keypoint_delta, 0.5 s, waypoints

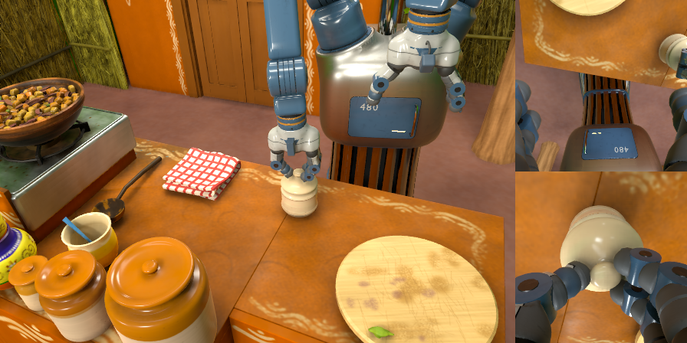R 48 538 709, 7 100 -2, 98 -7 -19, 16, tips 0 -20 116, 16 19 116, -16 19 116. L 248 336 634, 0 100 0, -98 0 19, 111, tips 0 68 116, 15 -66 118, -15 -66 118. Camera 652, -4 60 80, 100 7 0

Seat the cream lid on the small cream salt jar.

R499491500477501506523498497t500486500i499514501m500516501 L492507503514499497487499502t500495500i500504500m500504500
